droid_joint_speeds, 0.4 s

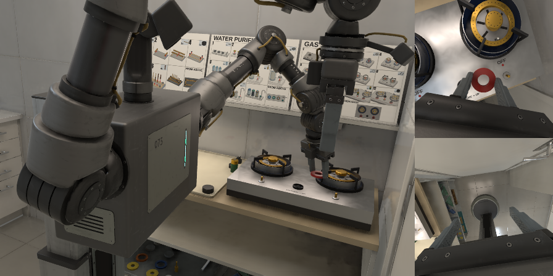R joints 164 -1 -141 93 -32 72 -172, 450 -76 479, 0 0 -100, 0 -100 0, 110. L joints -31 132 -2 112 -42 2 4, 451 574 162, 18 24 -95, 79 -62 -1, 49. Torso joints 722. Base. Camera 439 -655 631, -31 90 -30, 94 34 5

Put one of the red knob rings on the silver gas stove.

[0.01, 0.00, 0.01, 0.00, 0.00, 0.00, 0.01, 0.00, -0.43, 0.11, 0.46, -0.32, -0.05, 0.08, -0.07, 0.64, 0.000, 0.000, 0.000, 0.000]
